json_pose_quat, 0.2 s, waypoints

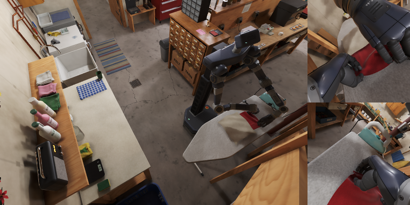R 417 96 43, 0 2 -100, 4 100 2, 22, tips 15 31 123, 21 67 125, 4 68 125, -12 68 122, -28 69 109. L 555 77 43, 0 -2 -100, 17 99 -2, 14, tips 16 -36 122, 21 -63 124, 4 -66 124, -13 -63 121, -27 -64 110. Base. Camera 576 -1147 1467, -48 28 -83, 54 84 -4
{"right": {"position": [0.417, 0.096, 0.043], "rotation": [0.001, 0.022, 1.000, 0.010], "gripper": 0.022, "thumb": [0.015, 0.031, 0.123], "index": [0.021, 0.067, 0.125], "middle": [0.004, 0.068, 0.125], "ring": [-0.012, 0.068, 0.122], "little": [-0.028, 0.069, 0.109]}, "left": {"position": [0.555, 0.077, 0.043], "rotation": [0.001, -0.084, -0.996, 0.010], "gripper": 0.014, "thumb": [0.016, -0.036, 0.122], "index": [0.021, -0.063, 0.124], "middle": [0.004, -0.066, 0.124], "ring": [-0.013, -0.063, 0.121], "little": [-0.027, -0.064, 0.110]}, "base": [0.000, 0.000, 0.000]}

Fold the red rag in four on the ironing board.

{"right": {"position": [0.417, 0.095, 0.039], "rotation": [0.001, 0.026, 1.000, 0.008], "gripper": 0.034, "thumb": [0.015, 0.020, 0.126], "index": [0.021, 0.070, 0.126], "middle": [0.004, 0.068, 0.126]}, "left": {"position": [0.555, 0.077, 0.041], "rotation": [-0.001, -0.082, -0.997, 0.013], "gripper": 0.018, "thumb": [0.015, -0.032, 0.124], "index": [0.021, -0.063, 0.125], "ring": [-0.013, -0.062, 0.121]}, "base": [0.000, -0.001, 0.000]}
